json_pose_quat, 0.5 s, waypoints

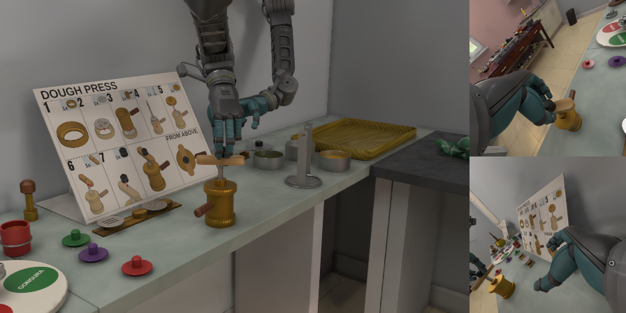R 149 -135 914, 43 80 -43, 88 -48 -1, 80, tips 15 -1 124, 23 94 125, 7 95 125, -10 40 66. L 270 153 927, 1 1 -100, -3 -100 -1, 32, tips 15 -23 124, 24 -70 125, 6 -70 125, -10 -41 64. Base. Camera 530 1165 1215, -27 -92 -28, -96 28 1
{"right": {"position": [0.149, -0.135, 0.914], "rotation": [0.277, -0.728, -0.429, -0.457], "gripper": 0.080, "thumb": [0.015, -0.001, 0.124], "index": [0.023, 0.094, 0.125], "middle": [0.007, 0.095, 0.125], "ring": [-0.010, 0.040, 0.066]}, "left": {"position": [0.270, 0.153, 0.927], "rotation": [0.003, -1.000, 0.014, -0.003], "gripper": 0.032, "thumb": [0.015, -0.023, 0.124], "index": [0.024, -0.070, 0.125], "middle": [0.006, -0.070, 0.125], "ring": [-0.010, -0.041, 0.064]}, "base": [0.000, 0.000, 0.000]}

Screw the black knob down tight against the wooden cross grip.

{"right": {"index": [0.024, 0.095, 0.125]}, "left": {"position": [0.270, 0.153, 0.931], "rotation": [0.004, -0.903, -0.430, -0.002], "index": [0.024, -0.069, 0.125], "middle": [0.007, -0.070, 0.125], "ring": [-0.010, -0.040, 0.066]}}
